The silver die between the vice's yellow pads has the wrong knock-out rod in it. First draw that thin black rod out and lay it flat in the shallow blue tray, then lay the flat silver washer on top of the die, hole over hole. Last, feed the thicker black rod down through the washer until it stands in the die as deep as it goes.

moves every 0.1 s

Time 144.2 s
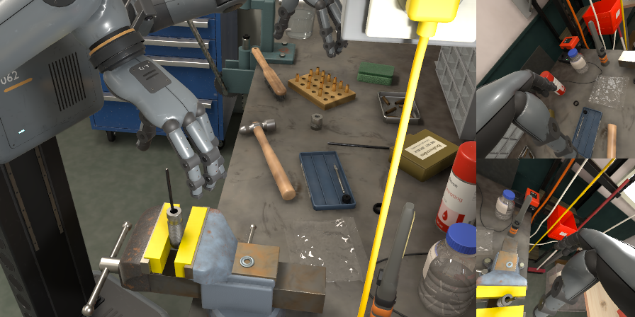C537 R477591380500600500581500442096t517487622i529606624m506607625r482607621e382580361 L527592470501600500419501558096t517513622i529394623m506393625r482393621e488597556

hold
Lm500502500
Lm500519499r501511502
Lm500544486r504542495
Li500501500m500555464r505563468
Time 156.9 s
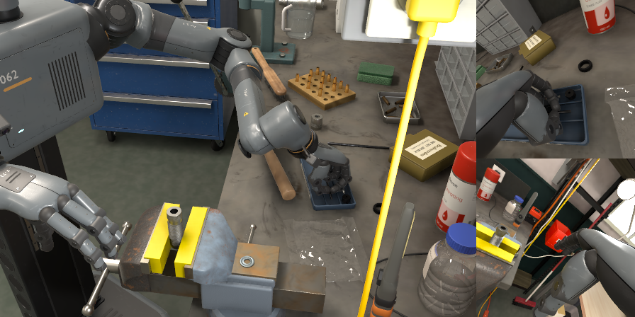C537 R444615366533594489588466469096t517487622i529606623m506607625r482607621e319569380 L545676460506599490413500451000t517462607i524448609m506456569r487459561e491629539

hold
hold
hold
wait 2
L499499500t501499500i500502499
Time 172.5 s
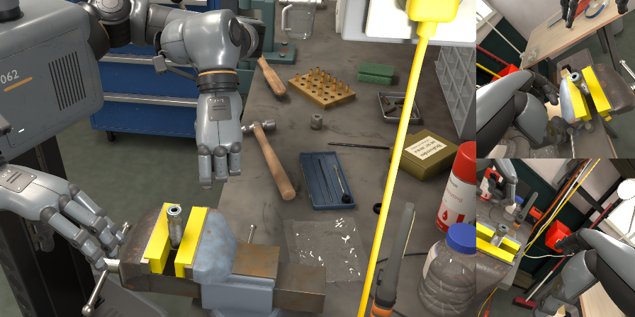C537 R444615366533594489589466469096t517487622i529606623m506607625r482607621e319568380 L487622409500600499489501599009t517472607i525437609m506456574r487459566e498610513

L533507542501498500500i500501500
L533507542501498500500t500498499i500503499m500500498r500500498
L533506541500498500500t500499500i500499500m500500501r500500501e494497544
L533506541500498500500m500500501r500500501
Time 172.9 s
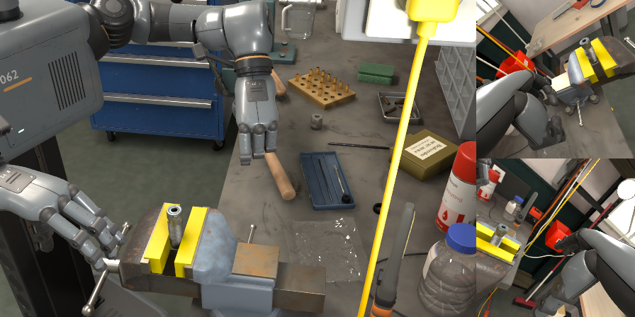C537 R444615366533594489588466469096t517487622i529606623m506607625r482607621e319568380 L502625428501600499486501599007t517471607i525437608m506456574r487460566e497611534

L533507542501497500500i500498501
L533508542
L533508542500498500500
L533510541500498500500
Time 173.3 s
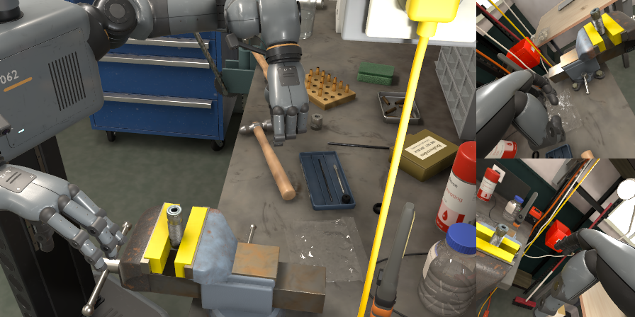C537 R444615366533594489588466469096t517487622i529606623m506607625r482607621e319568380 L517629446500600499482501598008t517471607i525436609m506456575r487460567e491609551

L532512541501498500500
L532513540501497501500
L532515540
L531517540500498500500e485492521
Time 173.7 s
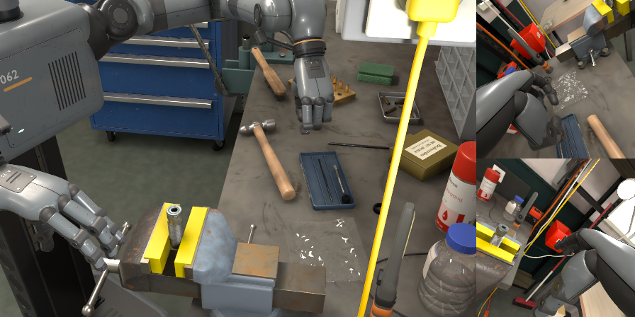C537 R444615366533594489588466469096t517487622i529606623m506607625r482607621e319568380 L531635464500600500479500598008t517471607i525436609m506456575r487460567e484606562

L531519540500498499500e487492517
L531519539500498499500
L531520539500497500500
L531521539
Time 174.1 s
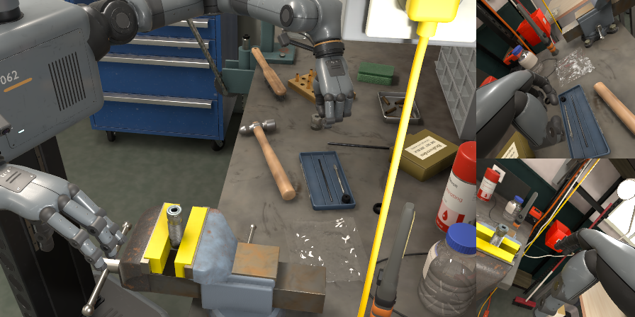C537 R444615366533594489588466469096t517487622i529606623m506607625r482607621e319569380 L544644482500600499476501597008t517471607i525436609m506456575r487460567e479605569

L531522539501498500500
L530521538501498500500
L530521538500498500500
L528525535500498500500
